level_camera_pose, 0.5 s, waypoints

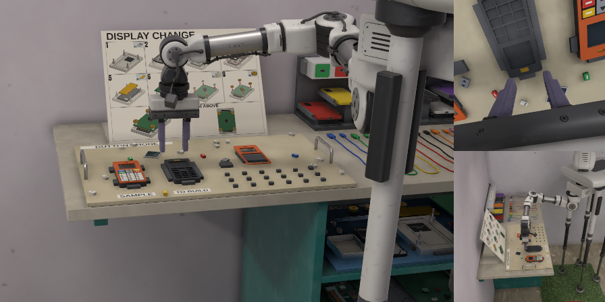R -106 579 1669, 0 100 0, -98 0 -21, 43. Base. Camera 633, 1 33 94, 100 -3 0
R474645667500600500402500479043 B500500500

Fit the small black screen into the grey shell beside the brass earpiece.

R460644680500600500401501514045
